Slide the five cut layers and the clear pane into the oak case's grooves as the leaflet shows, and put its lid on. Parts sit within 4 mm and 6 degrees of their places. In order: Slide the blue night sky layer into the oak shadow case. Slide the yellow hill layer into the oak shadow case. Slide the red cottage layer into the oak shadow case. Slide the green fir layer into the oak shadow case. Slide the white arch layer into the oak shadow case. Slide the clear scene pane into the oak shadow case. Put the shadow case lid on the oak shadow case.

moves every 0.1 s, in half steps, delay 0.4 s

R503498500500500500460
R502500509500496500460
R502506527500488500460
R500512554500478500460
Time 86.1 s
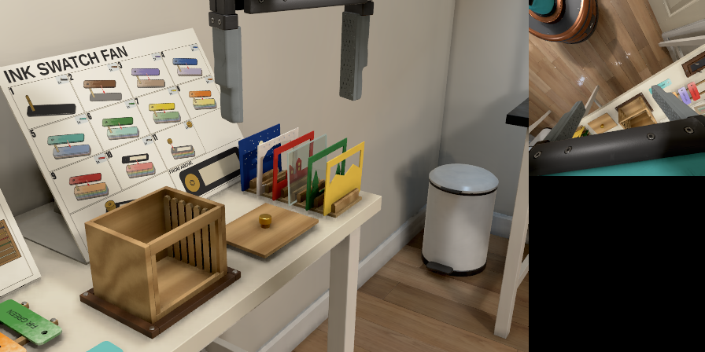C523 R505539374500600500415500447110

R497522582500466500460
R497528603500458500473
R497530616500452500500
R498532621501450502500
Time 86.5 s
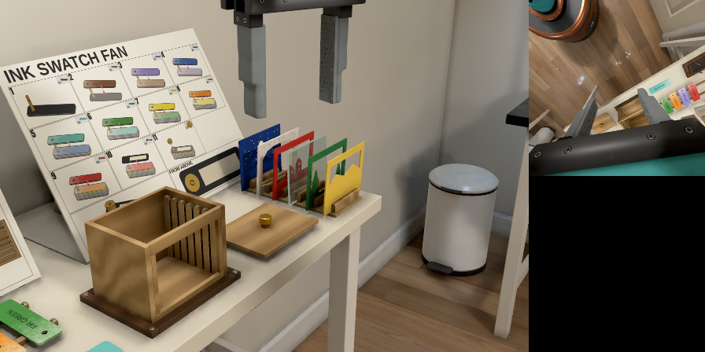C523 R505539376500600500417500445056

R497532623501448502500
R496532625501448502500
R496534625500448500500
R496534625500450500500
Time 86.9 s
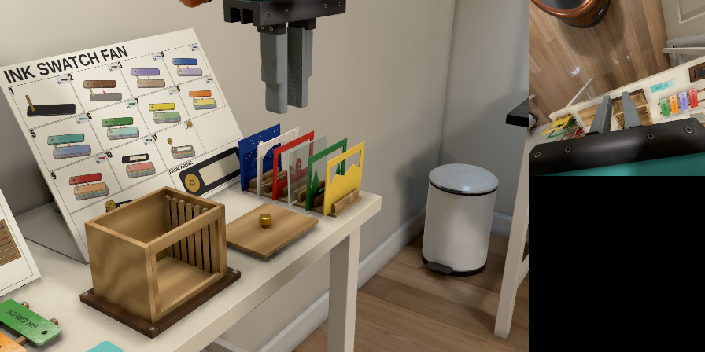C523 R504544392500600500431500428018

R496534625500450500500
R496534625501450502500
R497534626501448502500
R497534626501448502500
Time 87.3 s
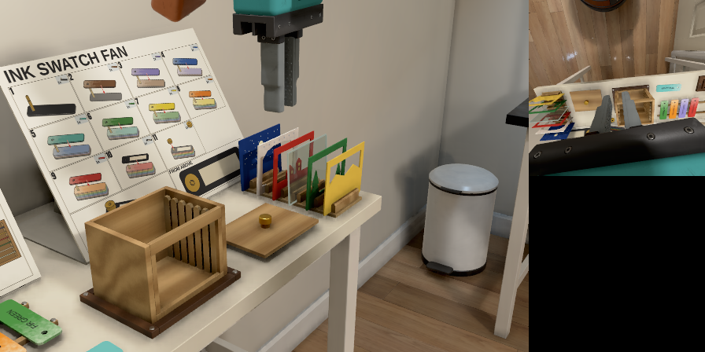C523 R503549411500600499454500411018

R496532625503448500500
R496532625502448499500
R496532625502450499500
R496534625500450500500
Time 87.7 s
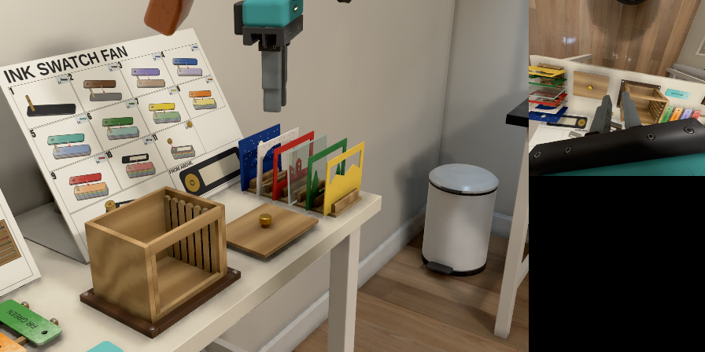C523 R502555430500600499480499402018

R496534625500450500500
R496534625501448502500
R496534625501448502500
R496534625501448502500
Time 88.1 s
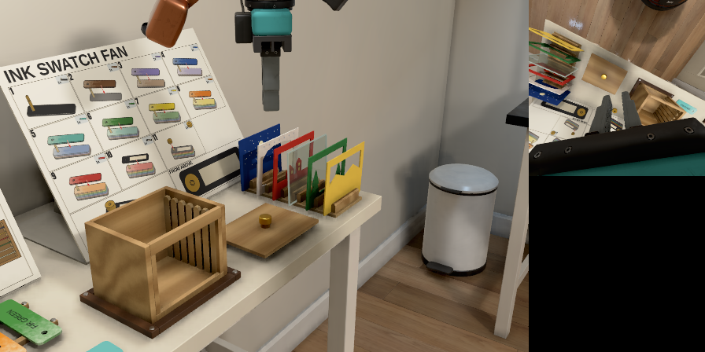C523 R500561450500600500508500400018

R496534625500448500500
R496534625500450500500
R496534625502450499500
R497534623502450499500
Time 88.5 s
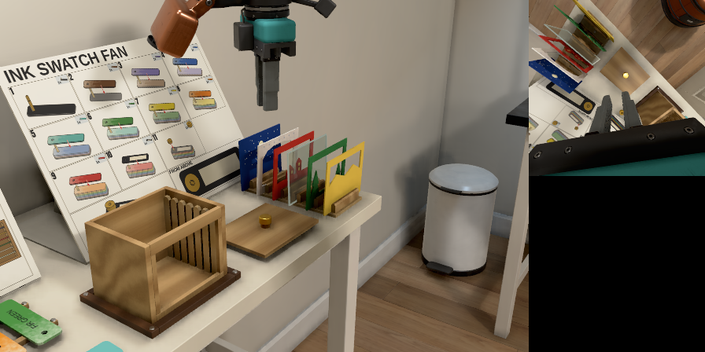C523 R499566470500600500535500406018

R496536622502448499500
R497544611500454500500
R498558592500462500500
R499562562500474500500
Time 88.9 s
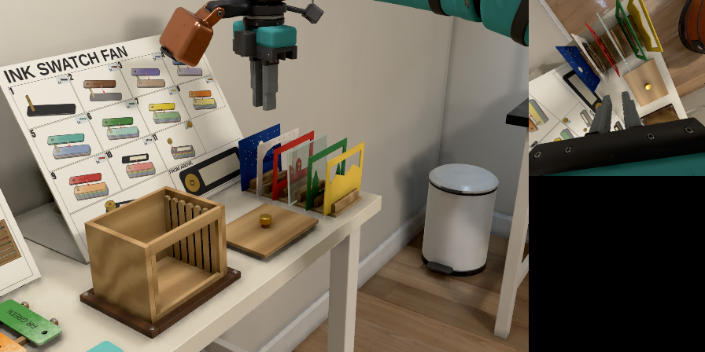C523 R498572489500600500559500419018

R501558536
R503542516
hold
R501508502
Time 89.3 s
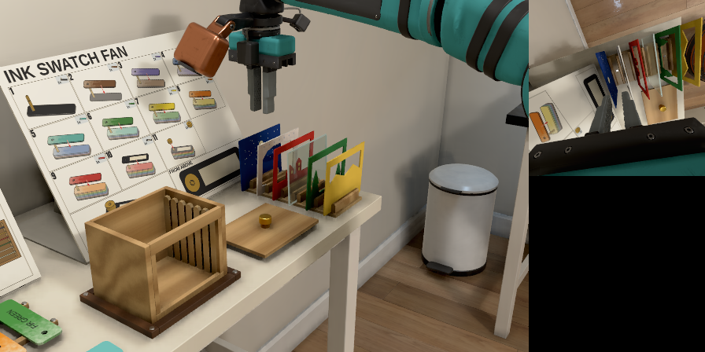C523 R497579506500600499577500436018

hold
hold
hold
hold
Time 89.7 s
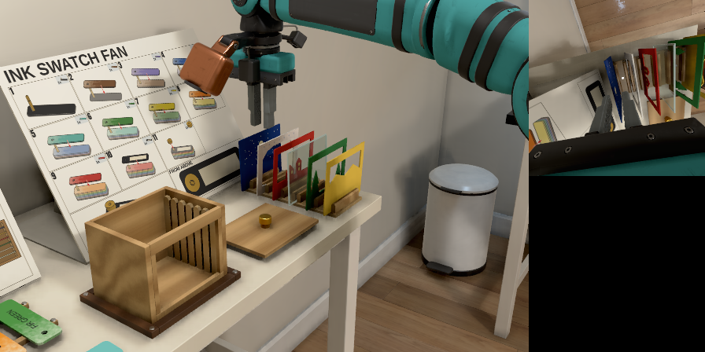C523 R497586509500600500580500440018

R503494497
hold
hold
R503496497
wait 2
R502508499501498502500
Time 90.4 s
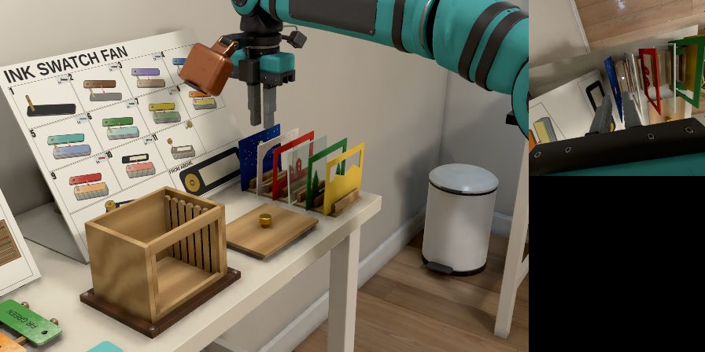C523 R497586509500600500580500440018

R502522499
R500532497
R500532497
R500522497
R502510499
hold
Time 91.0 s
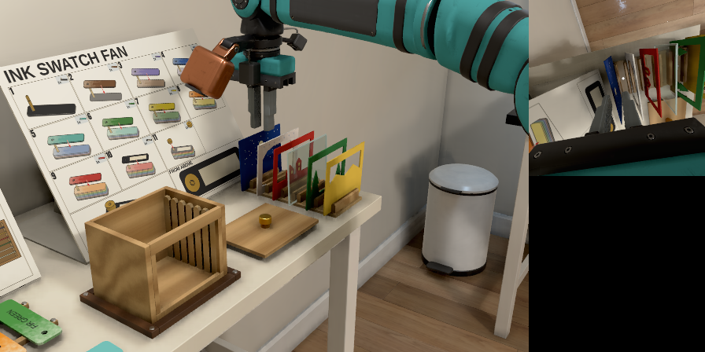C523 R497588509500600500580500440018

R503498500500500500482
hold
R502498499
hold
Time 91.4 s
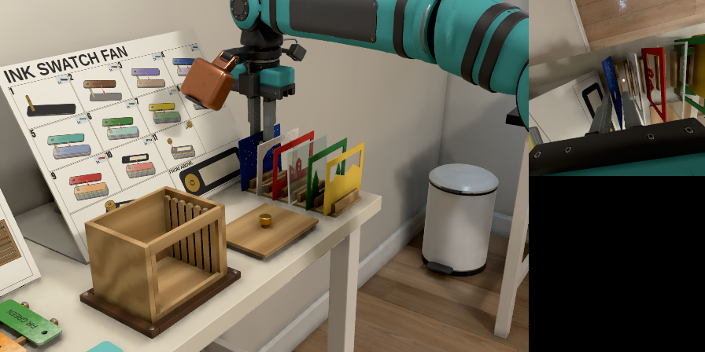C523 R497592509500600500580500440018

R502494499
R502480499
R502458499
R502426499
R502396499
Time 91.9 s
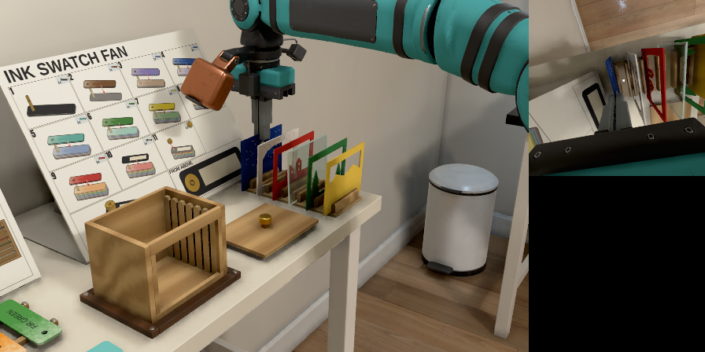C523 R497592509500600500580500440001

R501374494
R497362487
R485368463
R472384435
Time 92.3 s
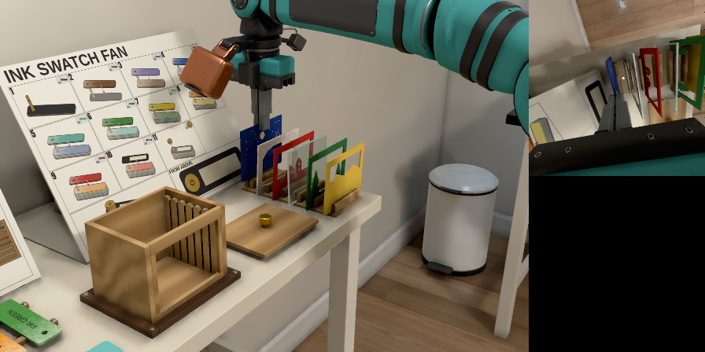C523 R497586509500600500580500440001

R457420403498500501500
R447450381497500503500
R440476366
R437490363497500503500
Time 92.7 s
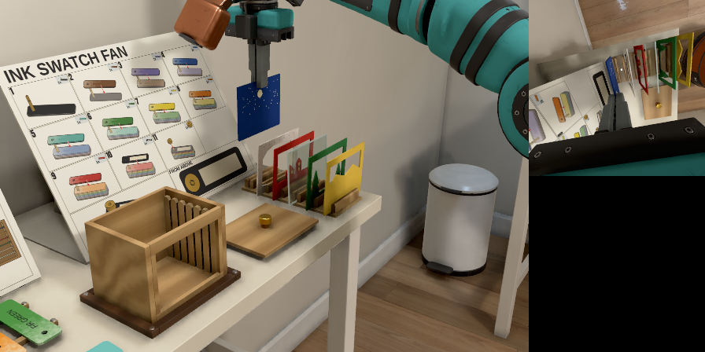C523 R496566507499600500580501440001

R437496363497500503500
R437496363
R437496363495500504500
R437496363
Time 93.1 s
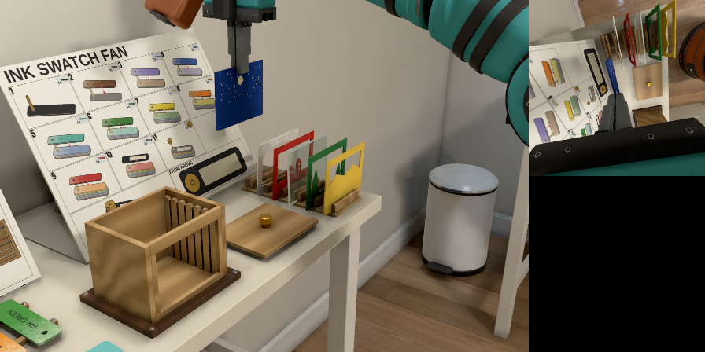C523 R487558489499600499580500440001

R437496363495500504500
R437496363
R437496363495500504500
R438500364
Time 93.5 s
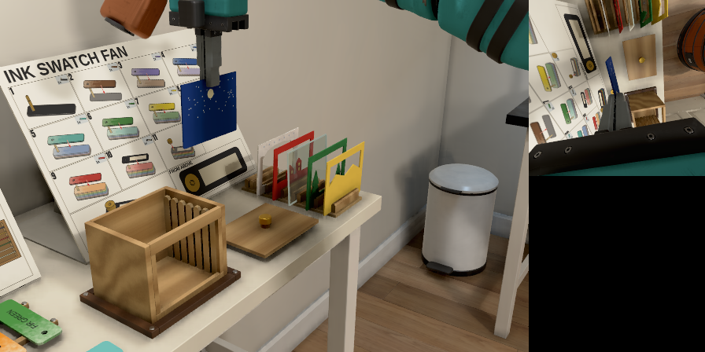C523 R477558468498600498580500440001

R443504373495500504500
R449512387
R463522417
R476526445
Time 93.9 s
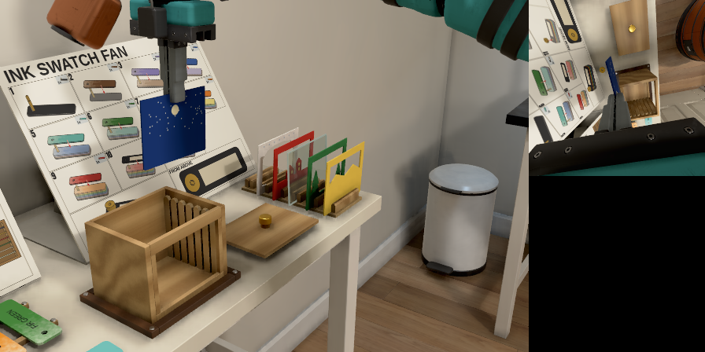C523 R467558447497600496580500440001

R490520472
R497510487
hold
hold
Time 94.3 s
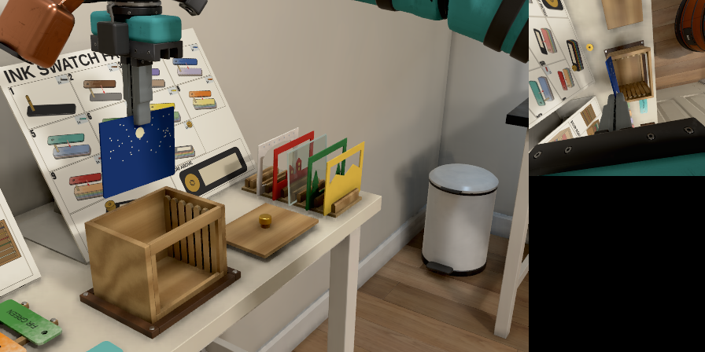C523 R459560430496600495580500440001

hold
hold
R504504499
R506512498
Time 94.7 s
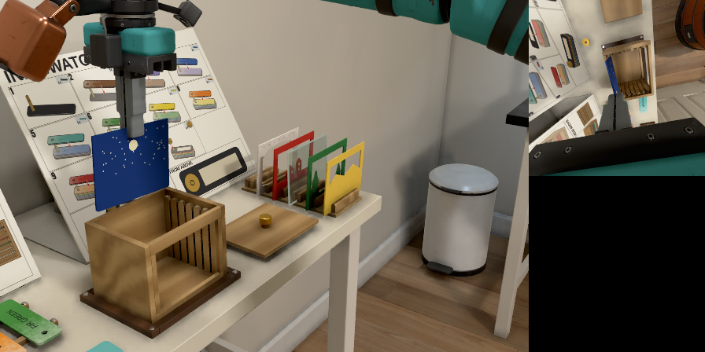C523 R458563428495600494580500440001

R508518501
R508518504
R505518503
R503520500502500499500
R498528494506500495500
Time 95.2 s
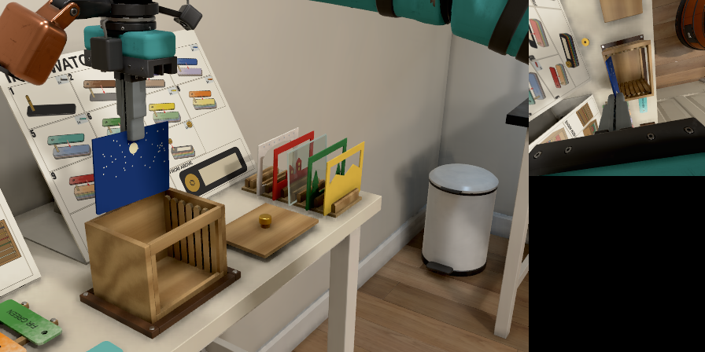C523 R458564427495600494580500440001

R496540488514500491500
R496560488
R499578493
R502586499
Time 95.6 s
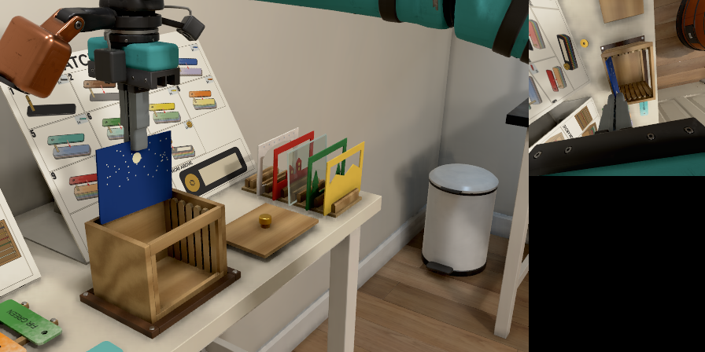C523 R458567428496600494580500440001

R503588500
R503574497500500500500
R503556497
R503536497
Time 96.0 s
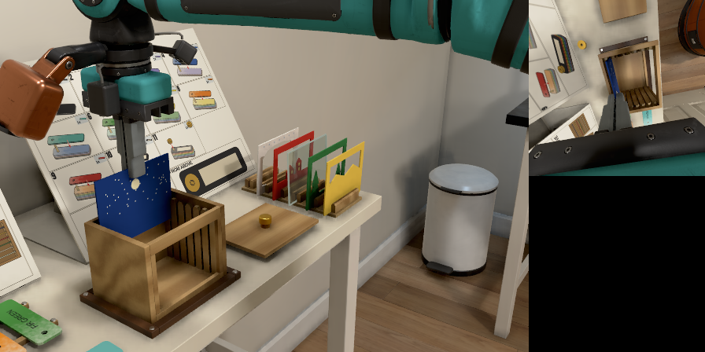C523 R457577426499600500580500440001

R503522500
hold
hold
hold
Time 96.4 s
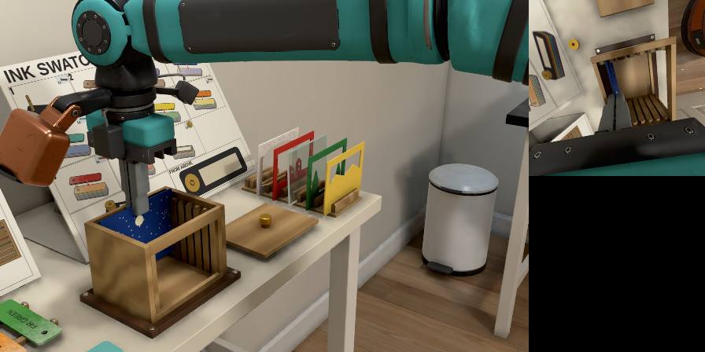C523 R457589426500600500580500440001

hold
R502496499500500500510
R502496499500500500506
R503488497
R502470499
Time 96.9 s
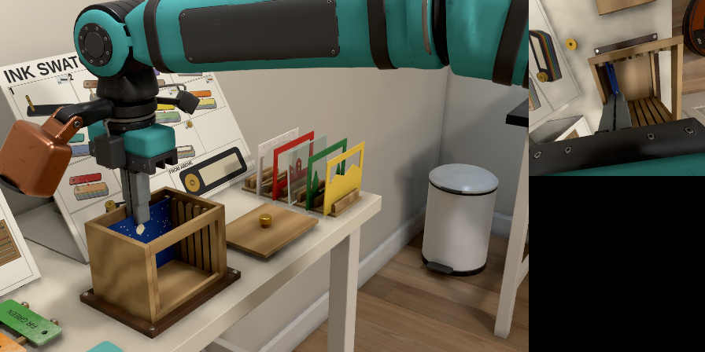C523 R457591427500600500580500440001

R507448502
R515428509
R537430526
R569448550
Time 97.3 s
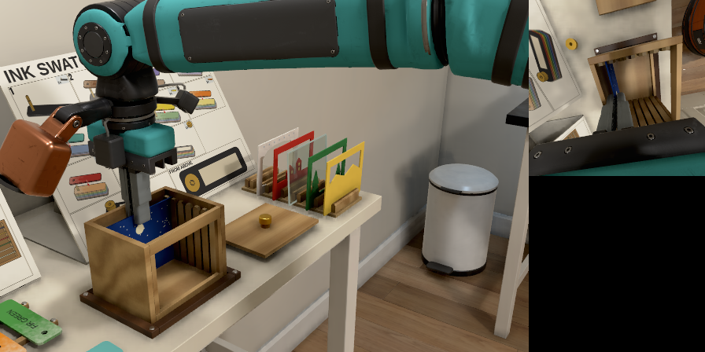C523 R457591426500600500580500440004

R597470571500500500514
R614486585
R619494589
R620496590
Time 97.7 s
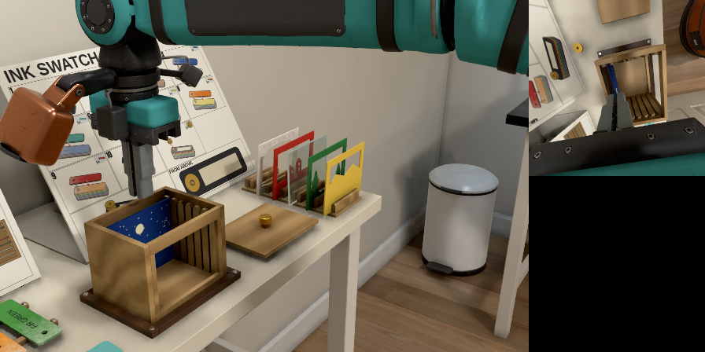C523 R460582428500600500580500440004

R621496592
R621496592
R623496591
R623498591
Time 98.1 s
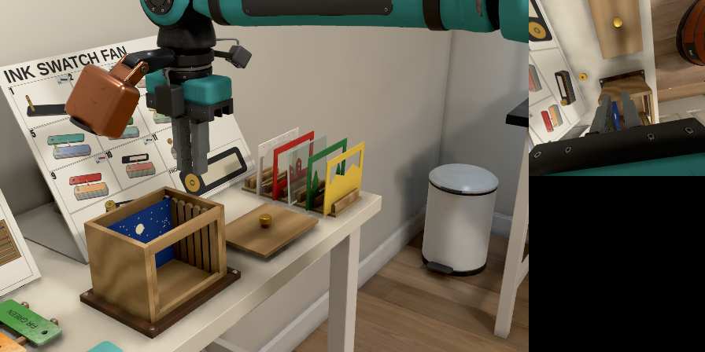C523 R476579441499600500580500440018

R623496591
R623496591
R621498592
R621498592
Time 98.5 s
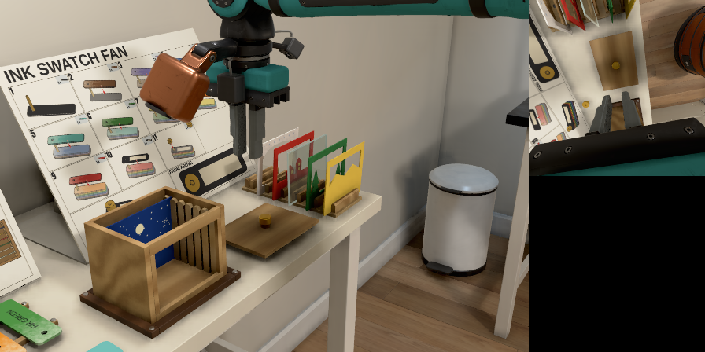C523 R495580456499600500580500440018

R615504587
R606514579
R583526561
R556536540
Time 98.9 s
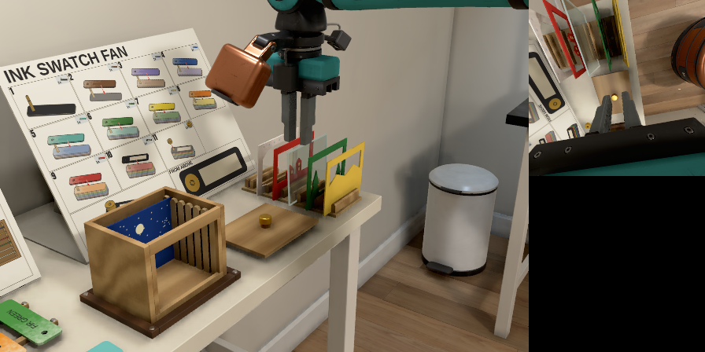C523 R513579470499600500580501440018

R531532522
R514522507
hold
hold
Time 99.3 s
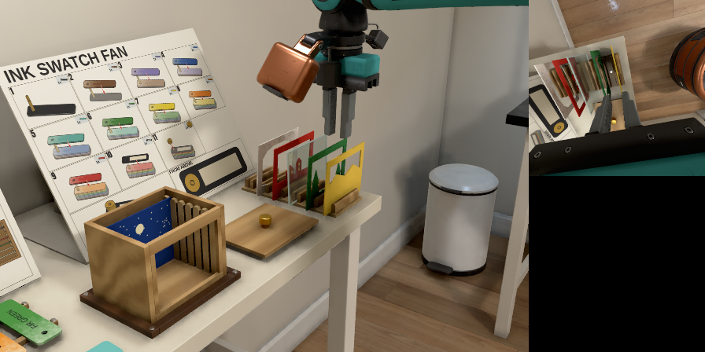C523 R529582482499600500580501440018

hold
R502510499
R502522499
R502532499
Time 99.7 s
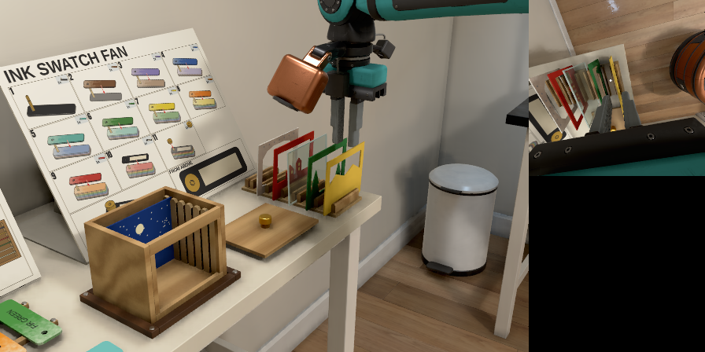C523 R531586484500600500580500440018

R502532499
R502524499
hold
hold
R502498499500500500482
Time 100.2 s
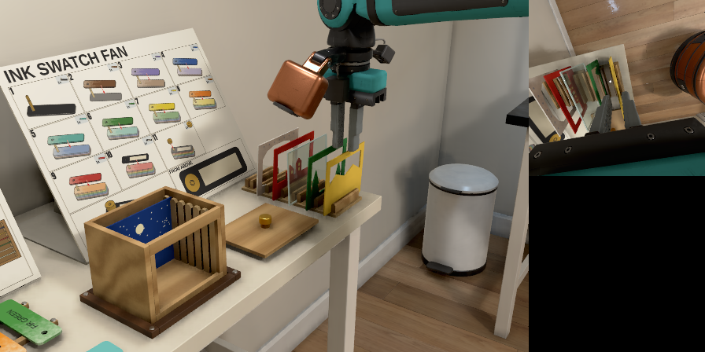C523 R531589484500600500580500440018

hold
hold
hold
hold
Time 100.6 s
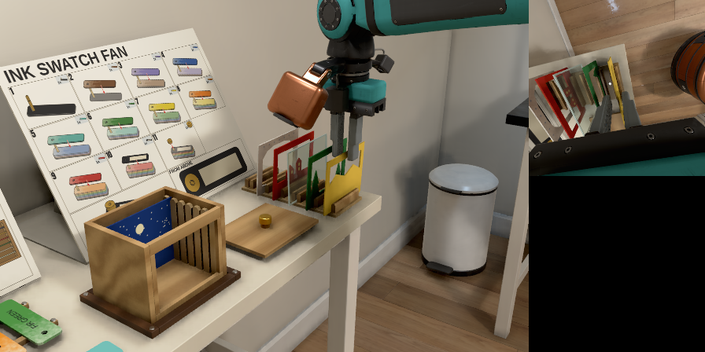C523 R531592484500600500580500440018

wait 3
R502494499
R502480499
R502458499
R502426499
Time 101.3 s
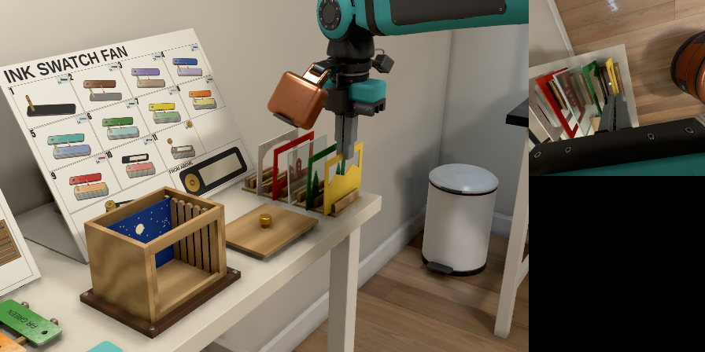C523 R531592484500600500580500440001

R500396497
R498372494
R491362489
R469368471
R445388452498500501500
